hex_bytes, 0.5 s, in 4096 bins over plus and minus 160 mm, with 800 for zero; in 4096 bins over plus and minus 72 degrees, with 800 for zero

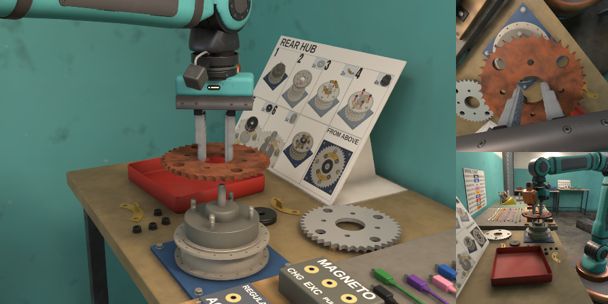R -18 277 813, 0 100 -1, -100 0 7, 30. Base. Camera 438, 0 32 95, 100 0 0

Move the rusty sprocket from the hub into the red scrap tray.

19F97D7FC8047F578394F800800800
